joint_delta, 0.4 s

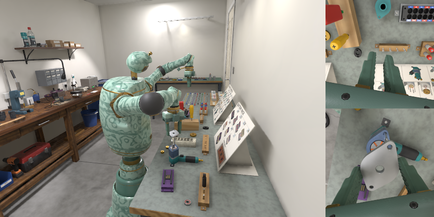R joints 121 51 -105 139 132 -98 -4, 325 -185 177, 0 -1 -100, 87 49 0, 58. L joints 148 71 -116 103 163 -138 68, 403 406 326, 0 0 -100, 30 96 0, 14. Torso joints 324. Base. Camera 419 -1145 613, -15 94 -29, 99 14 -4

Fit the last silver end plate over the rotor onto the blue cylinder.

R488493495509477505509490 B500500500
